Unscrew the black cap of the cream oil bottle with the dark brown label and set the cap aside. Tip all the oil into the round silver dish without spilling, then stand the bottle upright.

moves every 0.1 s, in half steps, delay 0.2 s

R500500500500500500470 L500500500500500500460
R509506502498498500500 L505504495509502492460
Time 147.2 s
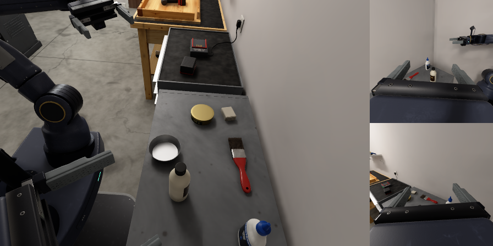C548 R487557273581507558559498419110e362546232 L456555378563507423422509438110e352549382

R520514508494494503500 L510508486523502481460
R536532516491490506500 L521516472542506466460
R547552524485484509500 L529526460562510450460
R550566527484478511500 L536532454574516441470
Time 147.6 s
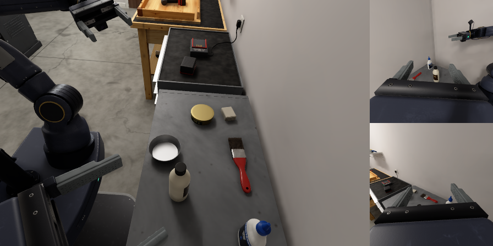C548 R491561275578511561562496422086e369543232 L458557375562511423424530443079e352550384

R544574528486476511500 L536534453580520440500
R533578526487476509500 L534534453581524442500
R523580526489476506500 L532532453579528446500
R517584523491476508500 L530532456580534448500
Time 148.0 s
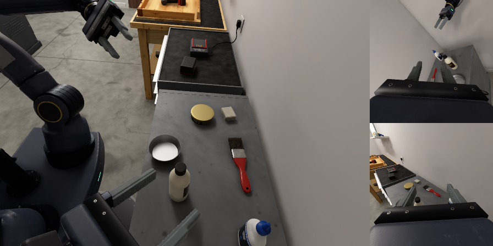C548 R501577281565524572575493434080e389536234 L466565364560529425445583488049e354551391

R512588522493476507500 L532534455580540448500
R508586521495476505500 L532532455579544453500
R504586520497476505500 L530532456577548455500
R499586516499476504500 L528532456574554460500
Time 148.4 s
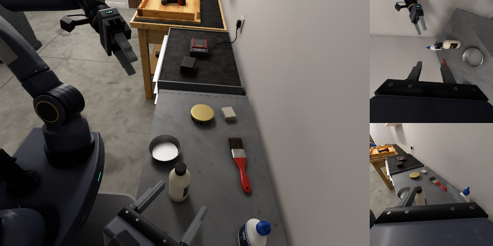C548 R504598287548531582587494452080e410534239 L474573353553554434491581559049e363547398

R495586515501478504500 L530532456572560462500
R491586516503478504500 L530532456571566464500
R488584514505478503500 L529532458567568469500
R486582513507480503500 L527530458564570472500
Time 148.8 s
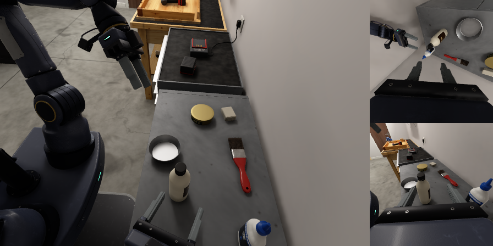C548 R503615290534532589594496466080e430539241 L480579345544571445538541583049e379541401

R483576509509482502500 L527530458561574476500
R485560507506486501500 L525530459557578479500
R489540504504490501500 L527530458556582483500
R491520504 L526528456552588486500
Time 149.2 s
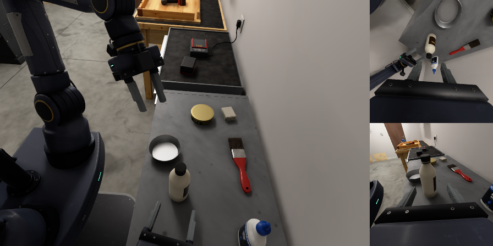C548 R501631292521527594598500479080e448548240 L486586336531586460583495556049e399535397

L527528458547588489500
R496498501500500500500 L527528458541592492500
R498498500 L529528458540596496500
L528528456535596500500
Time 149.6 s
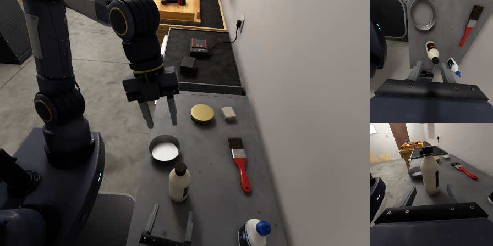C548 R500634292519526595598500481080e450550240 L494594325515597480595480476049e421534388

L528528456531596502500
L529526458525596503500
L527524460520592506500
L521520470515572505500
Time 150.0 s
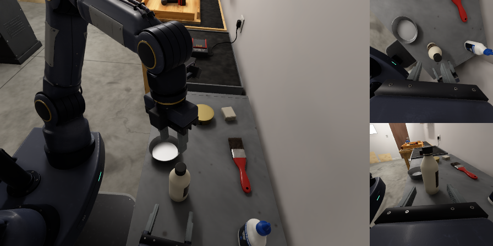C548 R500634292519526595598500481080e450550240 L500599316505600493561492421049e441538376

L512514479509550502500
L504504489502526502500
L502500498500510500500
hold
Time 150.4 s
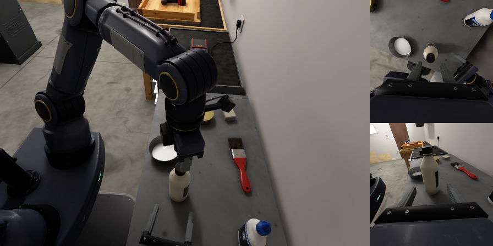C548 R500634292519526595598500481080e450550240 L503602311500600500525500403049e450542369

hold
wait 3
R496498503 L496498503
L494498503
hold
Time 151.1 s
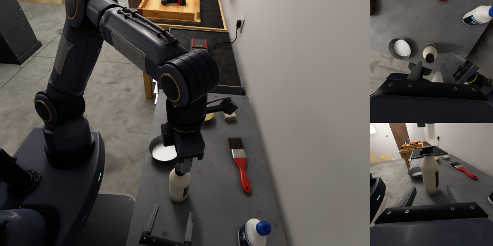C548 R500634292519526595598500481080e450550240 L503602311500600500524500403049e450542369

hold
R499500504 L498500500
R503502524 L498514502
R505508546 L497528507
R509514568e526510530 L498542509
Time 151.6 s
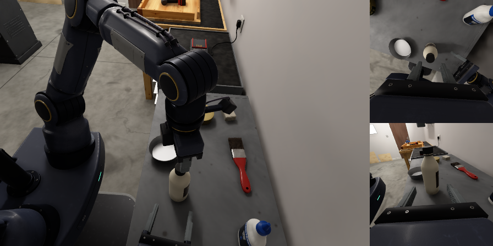C548 R500634293519526595598500481080e451550240 L503603311500600500524500403049e450542369

R511518579e531514537 L497550505
R512520583e531518537 L496546503
R512520575e529518535 L496532503
R509514557 L498516500
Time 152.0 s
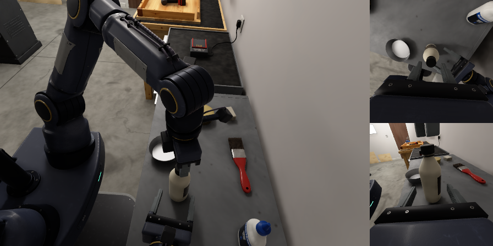C548 R502638308518526595598500481080e456553247 L503613312500600500524500403049e451543370

R505506536
R501502516
hold
hold
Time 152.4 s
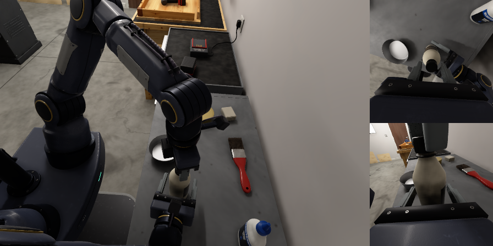C548 R504640319518526595598500481080e460555251 L503616312500600500524500403049e452543370

R498498500
hold
R498498502500500500471 L496498501500498500471
R498500502
R498500502 L498498500500496500500
L498500500500496500500
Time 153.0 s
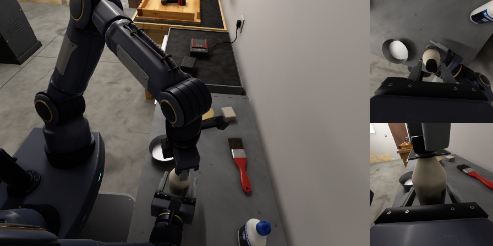C548 R504640319519526595598500481079e460555252 L503616312500600500525500403049e451543370

L498500500500496500500
L498498500500494500500
L498498500500482500500
R498498500500500500493 L498498500500460500500
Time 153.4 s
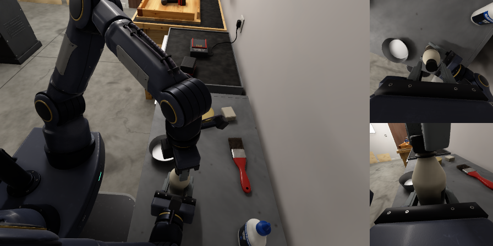C548 R504641319519526595598500481057e460555252 L503616312500600500529500404049e451543370

L498498500500434500500
L498498502500410500500
L498498502500392500500
L498498500500388500500
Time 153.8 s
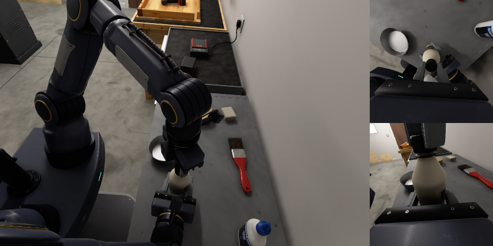C548 R504641319516526595599501483057e460556252 L503616312500600500560500420028e450542368

R498498500 L498498500500388500500
L498498500500390500500
L498498500500390500500
L496498501500390500500
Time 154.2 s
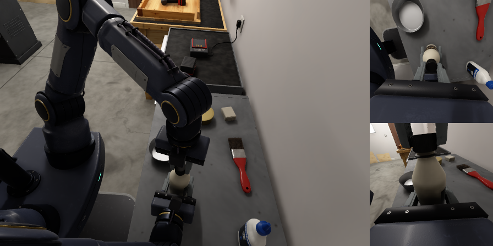C548 R504641319519526595598500481057e460555252 L503615312500600500600500502028e446540364

L496498501500390500500
L496498501500390500500
L498498500500390500500
L498498500500390500500
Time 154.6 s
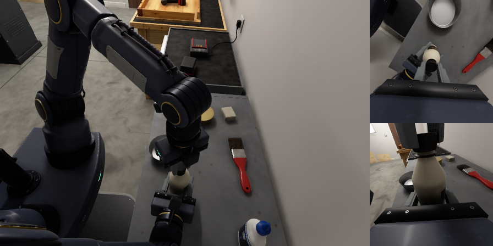C548 R504641319518526595598500481057e460555252 L503615312500600500574500568028e443539360

L498498500500390500500
L496498501498390500500e483494473
L496498501498390500500
L496498501500392500500
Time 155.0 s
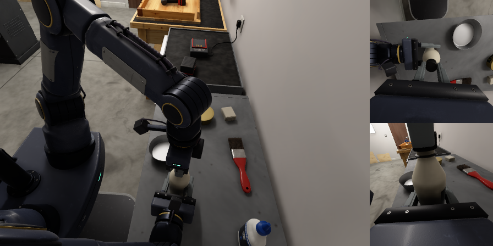C548 R504640319518526595598500481057e460555252 L503615312500600500499500600028e440537355

L498498500500390500500
R498498500500500500500 L498498500500390500500
L498498500500392500500
L498496500500392500500
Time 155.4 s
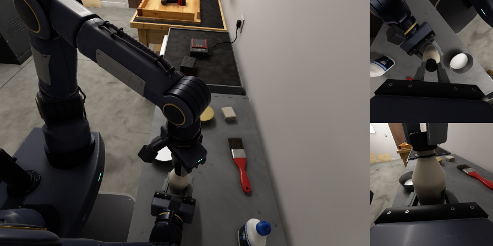C548 R504640319518526595598500481057e460555252 L503615312500600500419499558028e436537350

L498494500500390498500
L498492500500390498500
L498490500500390500500
L498488500500388500500
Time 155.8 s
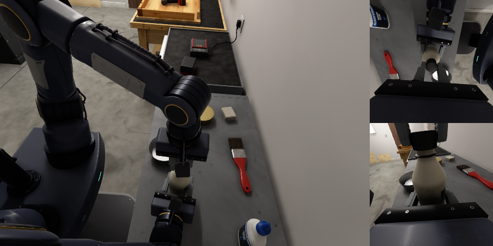C548 R504640319518526595598500481057e460555252 L503615312500600500402500480028e433537344

L498488500500414498500
L496496503500458500500
hold
L498500502
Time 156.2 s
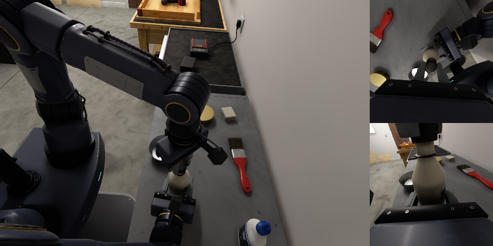C548 R504640319518526595598500481057e460555252 L503613312500600500429500429028e431538339

hold
L498486502
L499464504
L506460529
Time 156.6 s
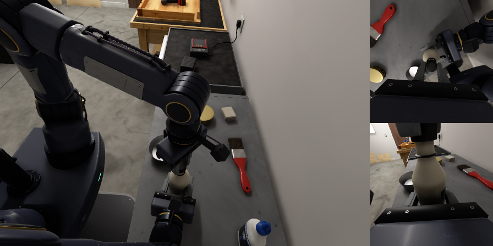C548 R504641319518526595598500481057e460555252 L503613312500600500430500428028e431538339

L522474573500502500500
L532494606500510500500
L536506617500518500500
L535510618500524500500
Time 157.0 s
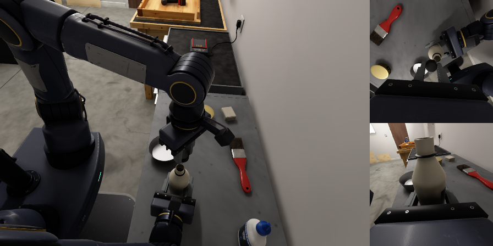C548 R504640319519526595598500481057e460555252 L506606323500600500429500430028e432536346

L535512618500528500500
L533524612502530498500
L534544605502532498500
L527568589500528500500
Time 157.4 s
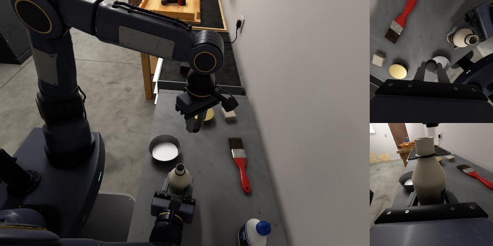C548 R504640319519526595598500481057e460555252 L514609348499600500417499444028e438536357

L518590564500524500500
L511608539500518498500
R498498500 L503614516500508498500
L499614504502504500500
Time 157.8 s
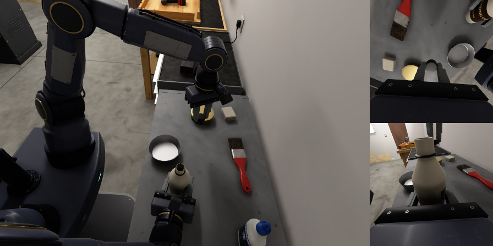C548 R504641320519526595598500481057e460555252 L520626365499600500408499462028e448541361

L498602500
L498574500500500498500
L498548500
L498522500
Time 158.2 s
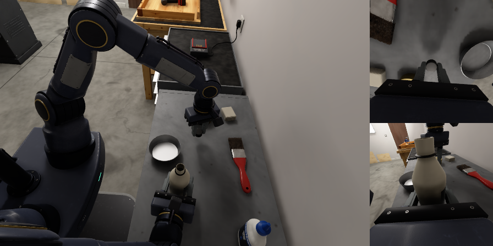C548 R504641320518526595598500481057e460555252 L520650367499600501406500465028e457547359

hold
hold
L498500498500500500520
L498498498
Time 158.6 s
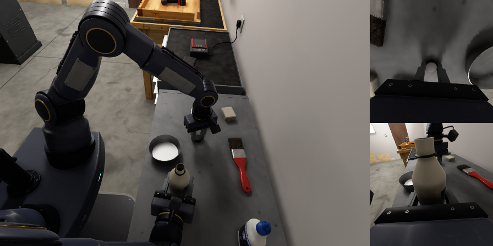C548 R504640320518526595598500481057e460555252 L520655367500600500406500465028e458548359

hold
R498496500 L498498500
R498484502
R502468512499500496500 L498496500
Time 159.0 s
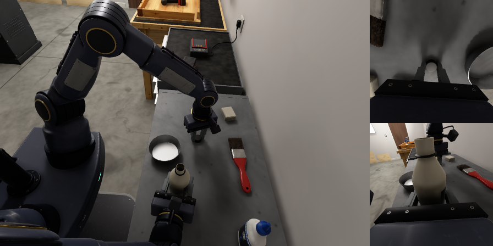C548 R504640320518526595598500481057e460555252 L520655367500600500406500465044e458548359

R513466538496496480500 L498480500
R524472563493494461500 L498460502
R526486570488492447500 L498434511501500496500
R524498565487492441500 L496414521504500491500
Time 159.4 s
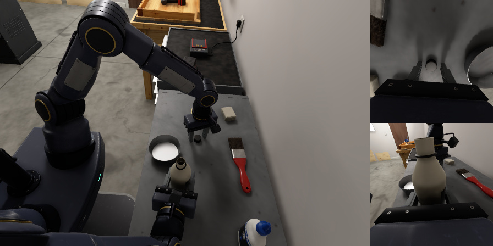C548 R507635325519526595598489483057e458553255 L520652367500600500406500465048e456547360

R524506561486490439500 L494410544507500482500
R523508559485490442500e519516545 L494420564511500471500
R524506565485492442500e516516552 L491434583515500462500
R524506563486492446500 L491446591516500458500
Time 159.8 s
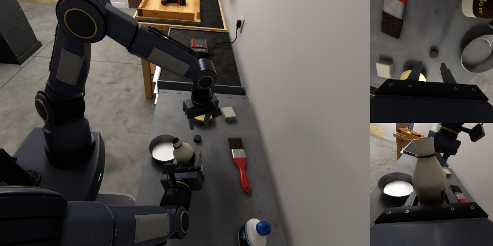C548 R513635341524526594582443494057e461555263 L520632376514599505408515465048e442538365

R520506551488494459500 L492450595516498458500
R513504538491496475500 L492448597517498460500
R505500517496500491500 L490450587514500469500
L488456578510500478500
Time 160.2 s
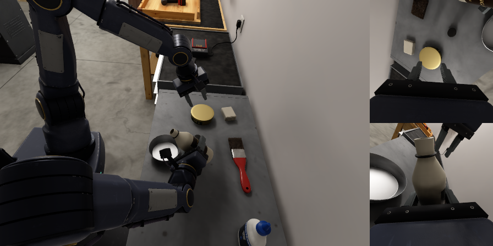C548 R518637353528526592561421504057e464558271 L518621397544588517417547468048e424532375

L488468557506500487500
L491478536
L495490515
hold
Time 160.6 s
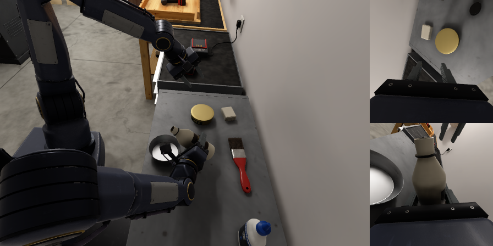C548 R518637354528526592560420504057e464558272 L517614410553582520423557471048e416532384

L498498498
hold
hold
hold
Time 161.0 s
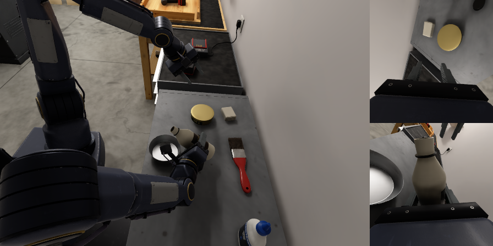C548 R518637354528526592560420504057e464558272 L517614411553582521423557471048e416532384

R497496496 L497498494
hold
R497498496 L497498494
hold
